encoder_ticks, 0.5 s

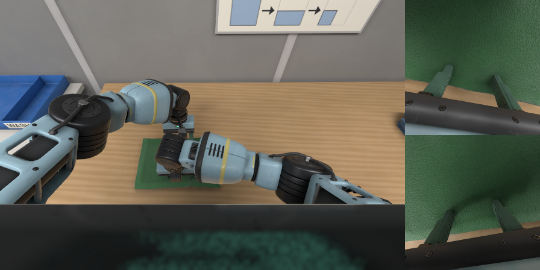R joints 58 -1 -82 78 41 -86 75, 388 81 819, 16 1 -99, 4 -100 0, 70. L joints 83 1 -115 38 106 -70 -143, 529 85 819, -15 0 -99, -4 100 0, 71. Torso joints 516. Base. Head 0 52. Camera 87 0 1434, 62 0 -79, 0 -100 0
2708,2033,1114,2936,2512,1064,2900,70,2987,2059,744,2476,3259,1253,424,71,516,0,0,2048,2048,2640

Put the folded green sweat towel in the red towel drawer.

2707,2033,1115,2934,2511,1068,2898,63,2987,2059,744,2473,3258,1255,423,64,515,0,0,2048,2048,2640
